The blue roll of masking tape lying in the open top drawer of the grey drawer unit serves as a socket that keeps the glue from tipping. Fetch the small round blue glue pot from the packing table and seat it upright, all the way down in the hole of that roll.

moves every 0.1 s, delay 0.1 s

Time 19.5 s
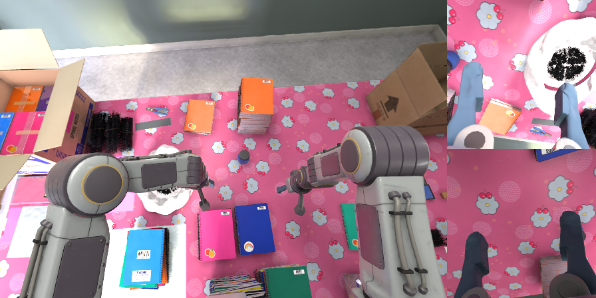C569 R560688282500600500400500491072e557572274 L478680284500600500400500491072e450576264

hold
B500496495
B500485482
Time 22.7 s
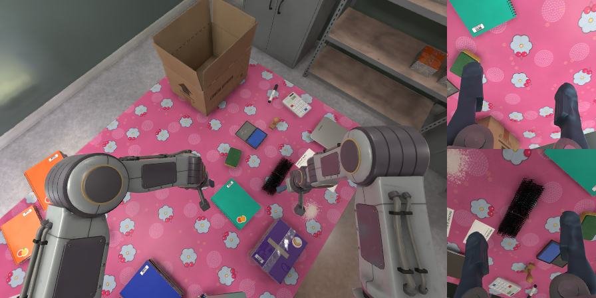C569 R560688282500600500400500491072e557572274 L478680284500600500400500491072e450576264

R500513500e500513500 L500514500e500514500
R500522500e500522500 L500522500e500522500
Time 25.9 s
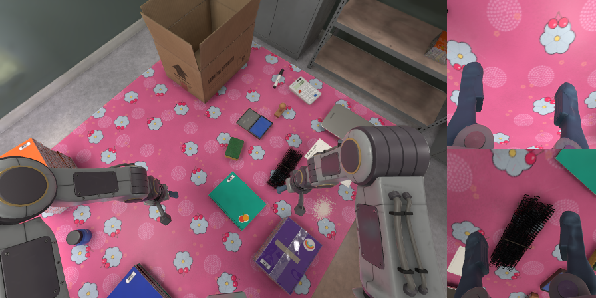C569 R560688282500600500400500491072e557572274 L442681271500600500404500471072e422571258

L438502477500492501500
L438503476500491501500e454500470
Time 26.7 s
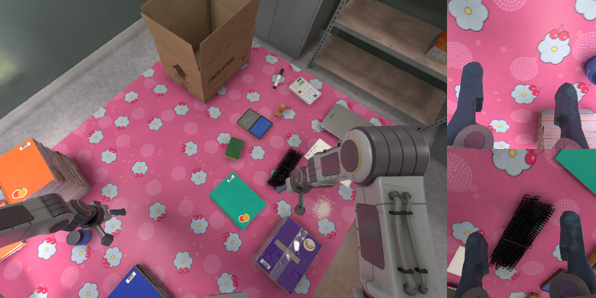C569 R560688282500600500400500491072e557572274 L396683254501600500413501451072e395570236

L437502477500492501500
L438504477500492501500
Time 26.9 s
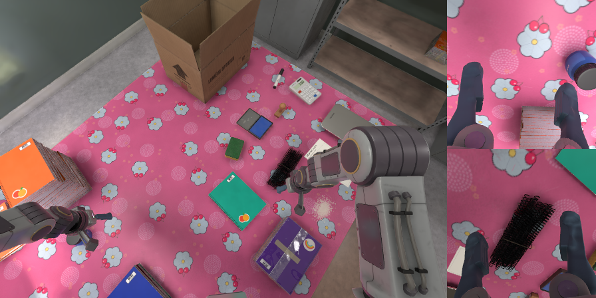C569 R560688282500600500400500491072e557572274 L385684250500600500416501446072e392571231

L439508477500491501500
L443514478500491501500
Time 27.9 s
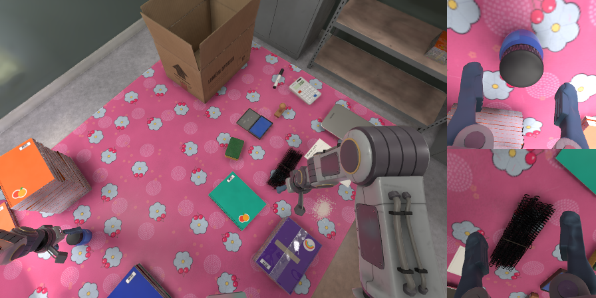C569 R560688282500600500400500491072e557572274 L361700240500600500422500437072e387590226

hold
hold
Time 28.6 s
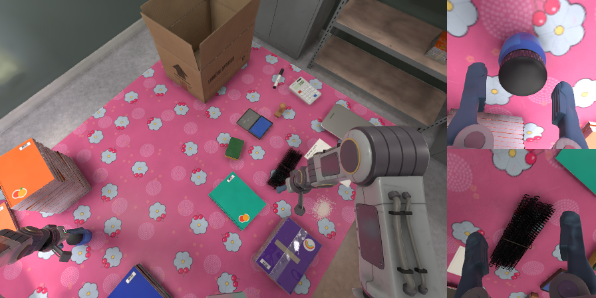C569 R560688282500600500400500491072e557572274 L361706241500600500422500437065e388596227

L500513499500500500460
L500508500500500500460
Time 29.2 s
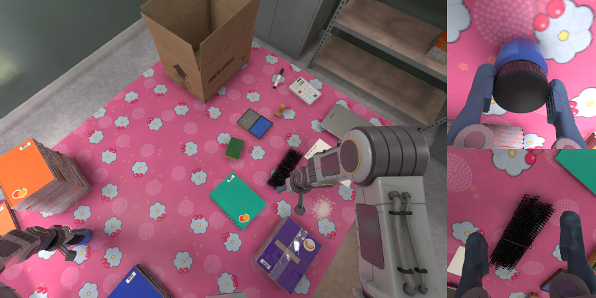C569 R560688282500600500400500491072e557572274 L361709240500600500422500437050e389600228

L500501500500500500490
hold
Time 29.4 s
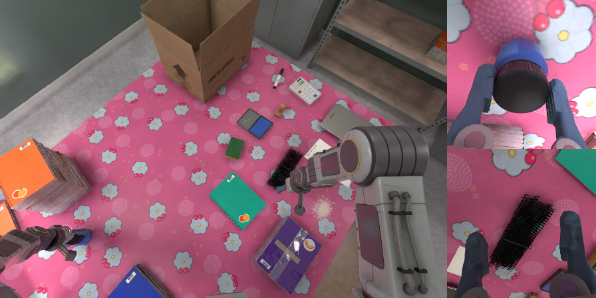C569 R560688282500600500400500491072e557572274 L361709240500600500422500437049e389600228

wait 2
L501495500
L501488500
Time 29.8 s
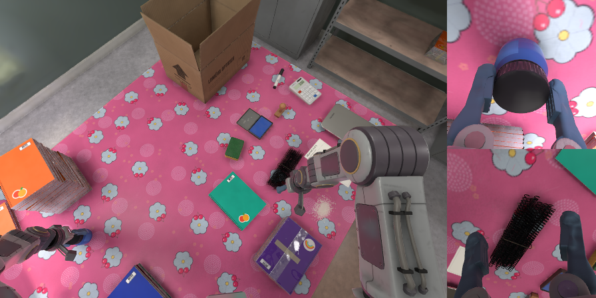C569 R560688282500600500400500491072e557572274 L362709240500600500422500437049e389600228

L499475500
L498465501500499500500
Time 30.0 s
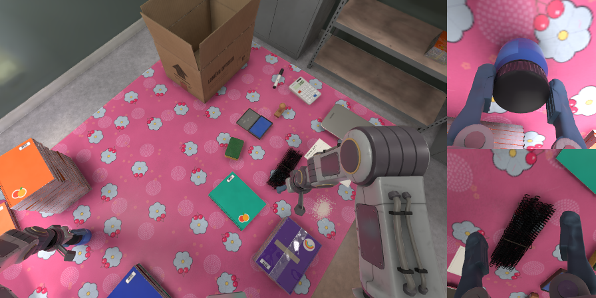C569 R560688282500600500400500491072e557572274 L361704240500600500422500437049e388596227

L499454501
L500446500
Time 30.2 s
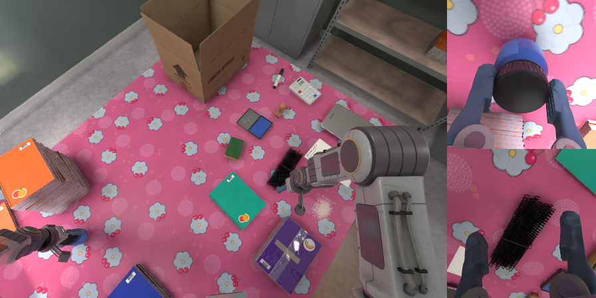C569 R560688282500600500400500491072e557572274 L361698241500600500423500437049e386589226

L501441500
L499439500e502448482
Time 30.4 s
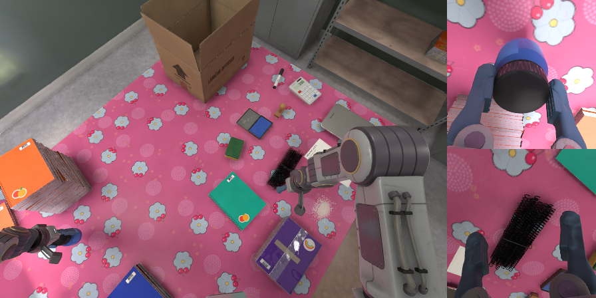C569 R560688282500600500400500491072e557572274 L361688241500600500423500437049e386579223

L496439503e507451486
L491440507
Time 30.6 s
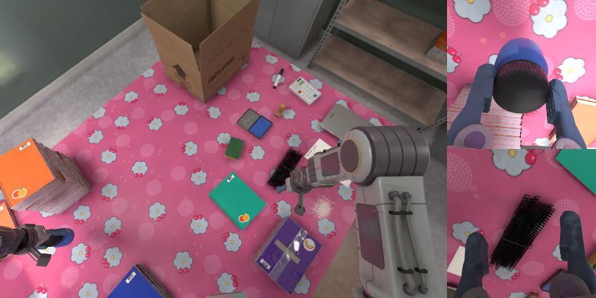C569 R560688282500600500400500491072e557572274 L361678241500600500423500437049e387570220

L486443512
L482448517500499500500
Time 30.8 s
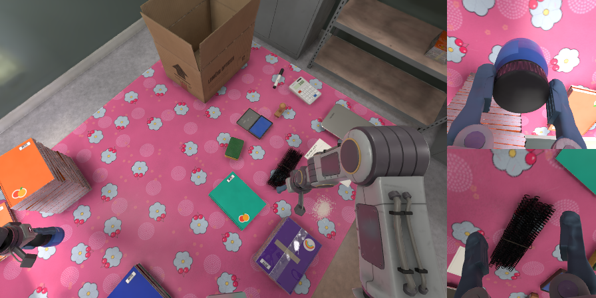C569 R560688282500600500400500491072e557572274 L359668243500600500423500437049e389564219

L479456519
L479464520
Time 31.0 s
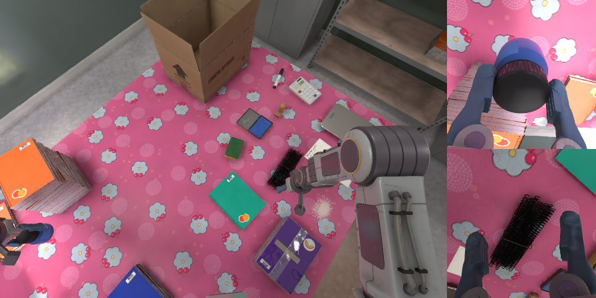C569 R560688282500600500400500491072e557572274 L355660246500600500423500436049e391560220

L481474518
L484482515
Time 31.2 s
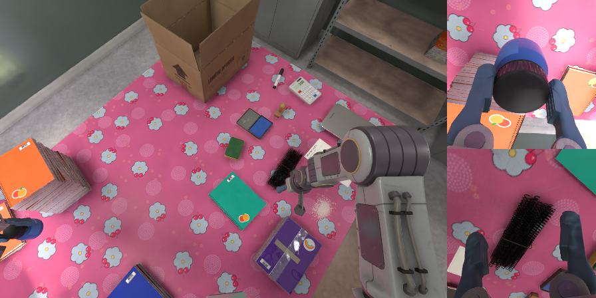C569 R560688282500600500400500491072e557572274 L351654250500600500423500436049e392559221

L490490510
L495495505
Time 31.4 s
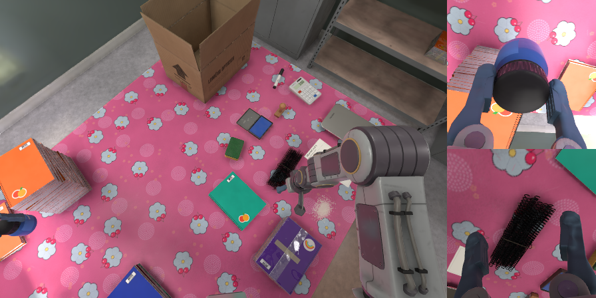C569 R560688282500600500400500491072e557572274 L350652251500600500423500436049e392560222

hold
hold
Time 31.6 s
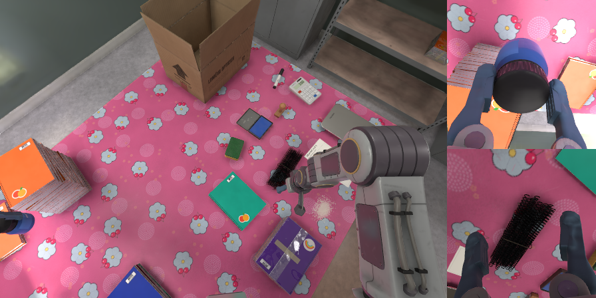C569 R560688282500600500400500491072e557572274 L349652252500600500423500436049e392560223

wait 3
L499499499
hold
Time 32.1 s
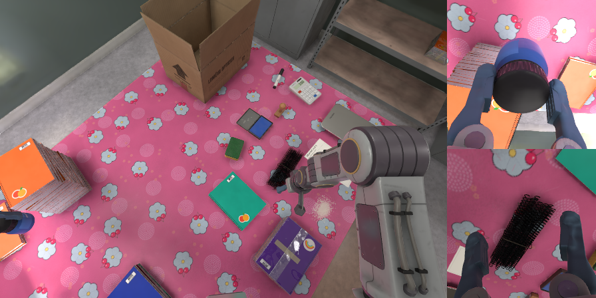C569 R560688282500600500400500491072e557572274 L349652252500600500423500436049e392560223

hold
hold
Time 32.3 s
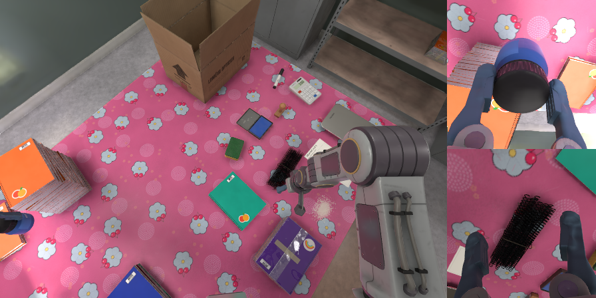C569 R560688282500600500400500491072e557572274 L349652251500600500423500436049e392560223

hold
B500499498
B503493492
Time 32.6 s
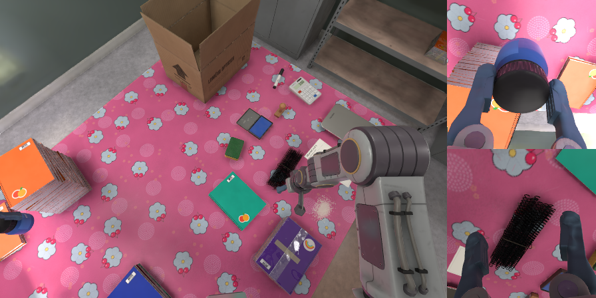C569 R560688282500600500400500491072e556572274 L349652251500600500423500436049e392560222

B506485482
B510477472
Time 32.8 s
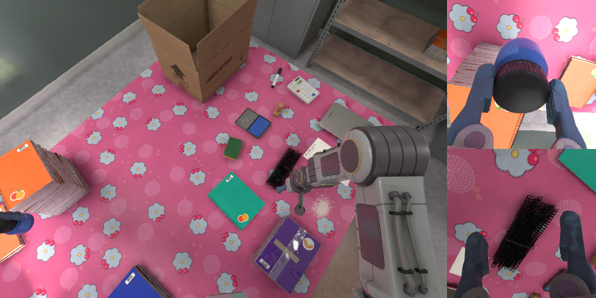C569 R560688282500600500400500491072e557572274 L349652251500600500423500436049e392560223

B512470462
B515463454
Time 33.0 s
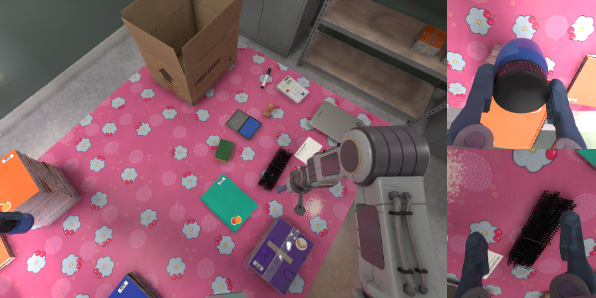C569 R560688282500600500400500491072e557572274 L349652251500600500423500436049e392560223

B517456446
B519450439
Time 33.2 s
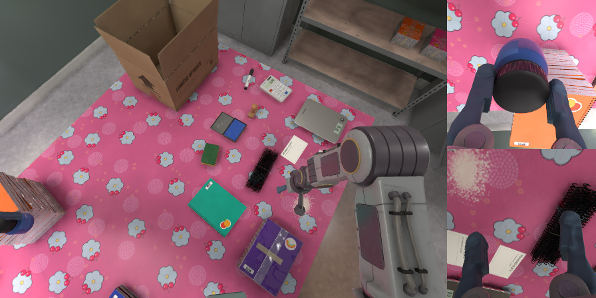C569 R560688282500600500400500491072e557572274 L349652251500600500423500436049e392560223

B521445433
B522441428
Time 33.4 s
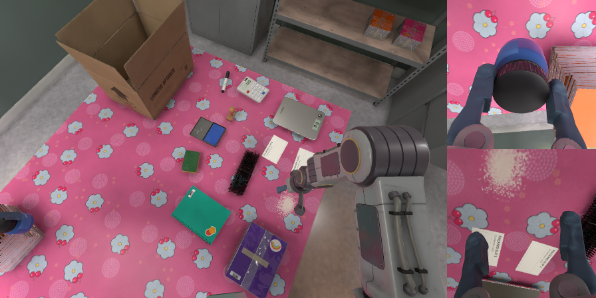C569 R560688282500600500400500491072e557572274 L349652251500600500423500436049e392560223

B523437424
B524434420
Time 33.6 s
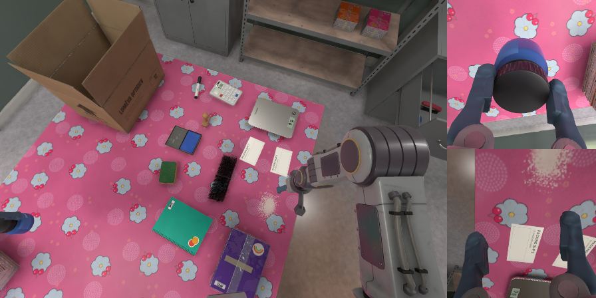C569 R560688282500600500400500491072e551572274 L349652251500600500423500436049e388560217

B524433418
B524433418
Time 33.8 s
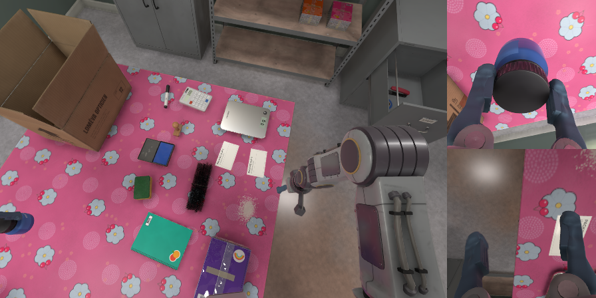C569 R560688282500600500400500491072e551572274 L349652252500600500423500436049e388560217

L500500499 B524434419
B523435421
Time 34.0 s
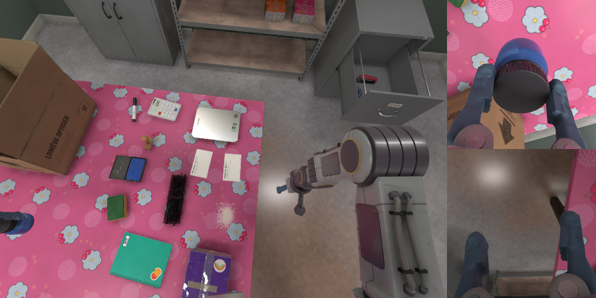C569 R560688282500600500400500491072e557572274 L349652251500600500423500436049e392560223

B522437424
B522440428
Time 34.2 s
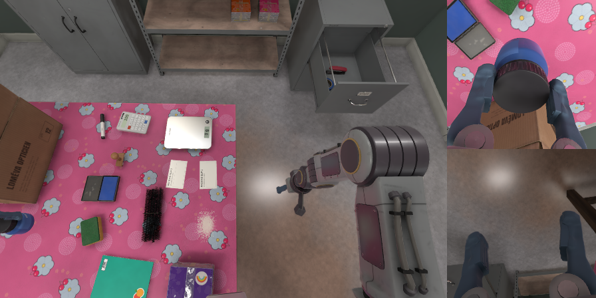C569 R560688282500600500400500491072e552572274 L349652252500600500423500436049e388560218

B521445433
B519451439
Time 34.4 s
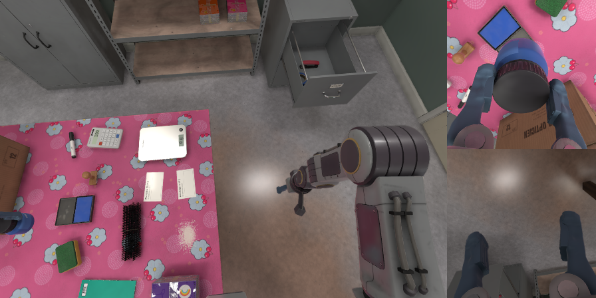C569 R561688282500600500400500491072e557572274 L349652252500600500423500436049e392560223

B516457446
B514463454
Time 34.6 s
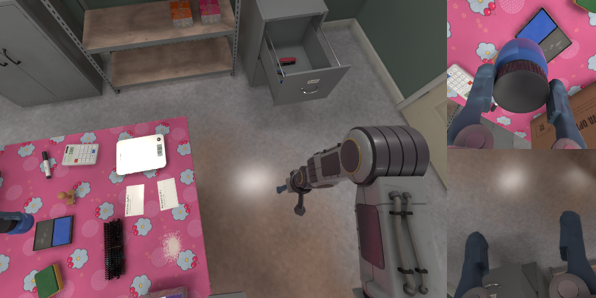C569 R561688282500600500400500491072e557572274 L349652252500600500423500436049e392560223

B512469462
B510477471
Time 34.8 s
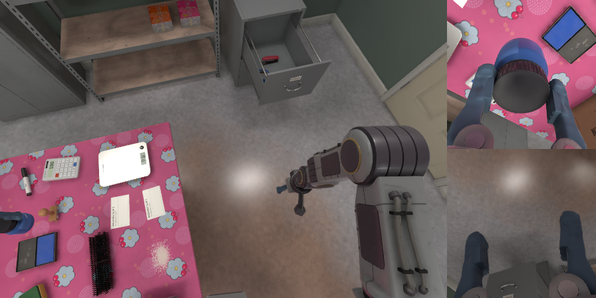C569 R561688282500600500400500491072e555572274 L349652252500600500423500436049e390560221

B507485481
B504493491
